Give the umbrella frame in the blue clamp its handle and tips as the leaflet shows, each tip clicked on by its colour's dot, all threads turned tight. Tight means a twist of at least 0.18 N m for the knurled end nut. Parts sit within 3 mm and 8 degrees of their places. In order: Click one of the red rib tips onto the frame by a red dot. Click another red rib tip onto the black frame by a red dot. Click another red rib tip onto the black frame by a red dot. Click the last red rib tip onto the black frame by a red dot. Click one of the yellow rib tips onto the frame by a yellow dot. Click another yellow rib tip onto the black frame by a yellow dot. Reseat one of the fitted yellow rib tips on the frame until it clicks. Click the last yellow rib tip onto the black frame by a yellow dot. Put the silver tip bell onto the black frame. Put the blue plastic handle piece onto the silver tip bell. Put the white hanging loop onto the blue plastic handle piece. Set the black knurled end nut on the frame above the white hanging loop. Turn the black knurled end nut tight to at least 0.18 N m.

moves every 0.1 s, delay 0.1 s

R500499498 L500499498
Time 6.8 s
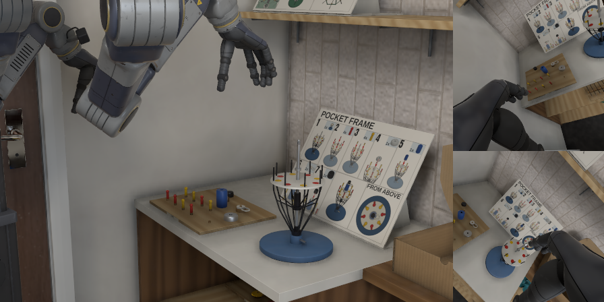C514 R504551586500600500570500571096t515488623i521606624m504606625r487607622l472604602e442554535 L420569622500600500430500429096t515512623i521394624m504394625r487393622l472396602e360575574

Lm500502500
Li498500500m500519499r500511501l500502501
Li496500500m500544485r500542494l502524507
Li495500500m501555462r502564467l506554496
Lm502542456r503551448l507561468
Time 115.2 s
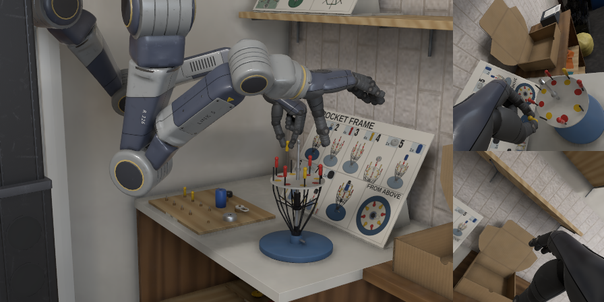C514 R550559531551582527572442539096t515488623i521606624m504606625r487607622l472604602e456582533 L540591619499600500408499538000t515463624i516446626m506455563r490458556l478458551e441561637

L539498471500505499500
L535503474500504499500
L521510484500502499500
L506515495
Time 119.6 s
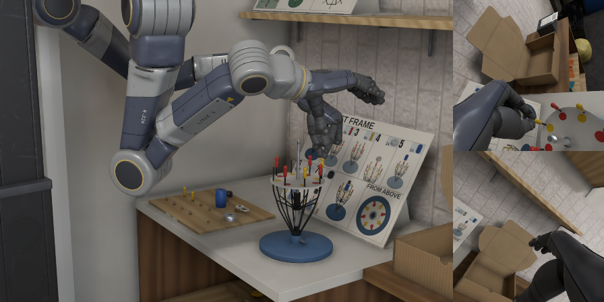C514 R549559530551582527572442539096t515488623i521606624m504606625r487607622l472604602e456582534 L553595610500600500409501543000t511459624i517450625m506457574r490460565l479461559e454554631

L498510500t505492498i501507498r500500497
L498512500t505492498l500500498
hold
L497509501t505490498i501506498
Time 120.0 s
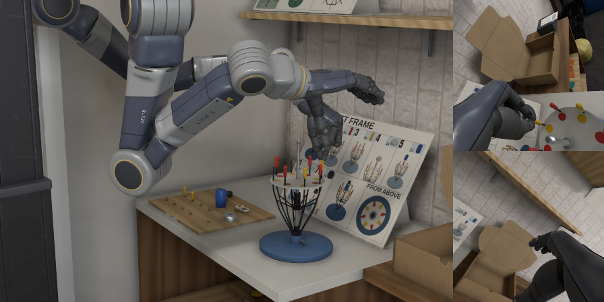C514 R549559530551582527572442539096t515488623i521606624m504606625r487607622l472604602e456582534 L553597610501600499410501543000t510460624i517452625m506457571r490460563l479461557e454555630

hold
hold
L497499501
L495491503501499501500t505495498i500501499r500500501
L484488515500495500500t505504499i499491501m500500502r500500502l500500502
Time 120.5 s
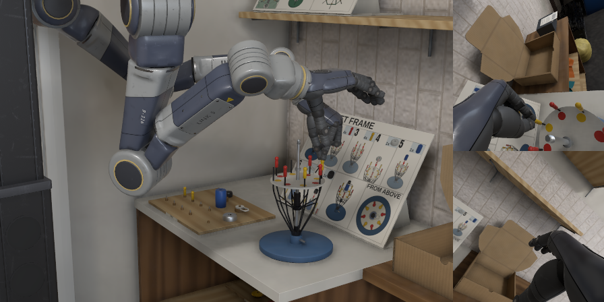C514 R550560531551582527572443539096t515488623i521606624m504606625r487607622l472604602e456582533 L552595611500600500409500542000t510459625i517451625m506457571r490460563l479461557e453555631

L471490527500491500500t505509500i498484502m500500503
L463496535500489500500t504508500i498488500r500500502
L461502537500489500500i499490499r500500502l500500501
L462508537500489500500t500503500e464518508
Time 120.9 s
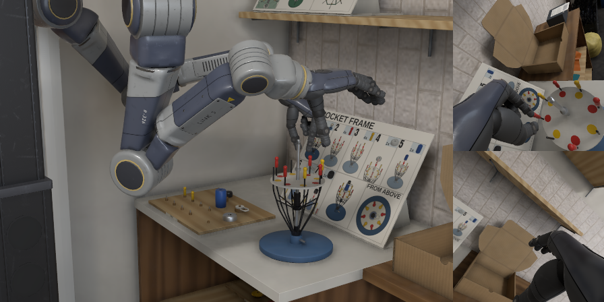C514 R549559531551582527572442539096t515488623i521606624m504606625r487607622l472604602e456582534 L538593624501600500404501528004t515468624i516441626m506457574r490460565l479461559e439563636

L463512536500489501500
L464515535500489501500
L465516534500489500500
L465517535500490500500
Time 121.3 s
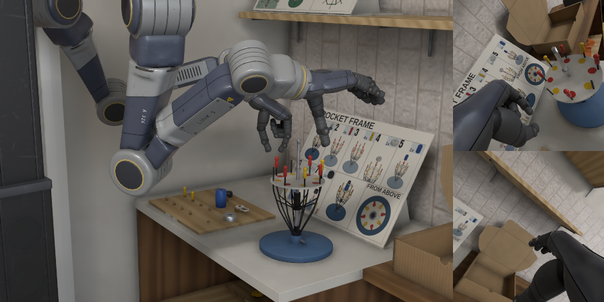C514 R550559531551582527572443539096t515488623i521606624m504606625r487607622l472604602e456581534 L523600640501600500401501511006t515469624i516438625m506457574r490460566l478461559e424571635

L464517535500490501500
L464518535501489501500
L465518534501489500500
L465517534500489500500
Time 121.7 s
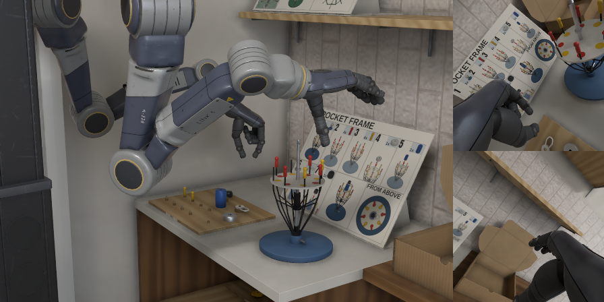C514 R549559531551582527572442539096t515488623i521606624m504606625r487607622l472604602e456581534 L508608656500600500400500495006t515469624i516438625m506457574r490460566l478461559e412577630

L465517534500489500500e481506490
L465517535500489501500
L465518535500489501500
L465518534500489500500
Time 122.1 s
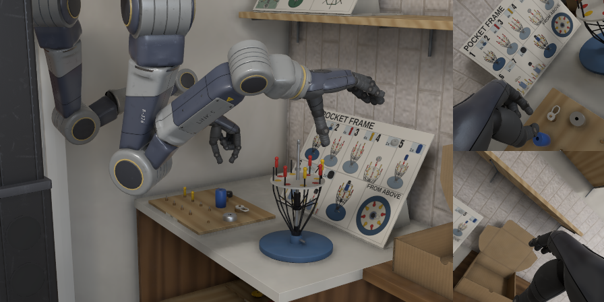C514 R549559531551582527572442539096t515488623i521606624m504606625r487607622l472604602e456581534 L493615671500600499402500479006t515469624i516438625m506457574r490460566l478461559e405580625

L465518534501489500500
L465518534501489500500
L467521532500490500500
L475528524500491500500
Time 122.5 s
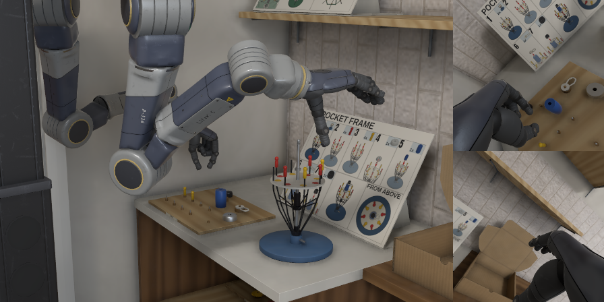C514 R549559531551582527572442539096t515488623i521606624m504606625r487607622l472604602e456581534 L478624686501600499407500463006t515469624i516438625m506457574r490460566l478461559e402581622

L483533516501493501500
L491531507501496501500
L497523502
L500511499
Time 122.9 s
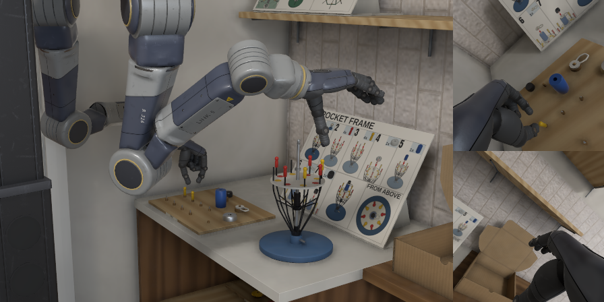C514 R549559531551582527572442539096t515488623i521606624m504606625r487607622l472604602e456581534 L473638691500600500410500457006t515469624i516438625m506457574r490460566l478461559e402581621

L500502499
hold
hold
L498506499
L497512499
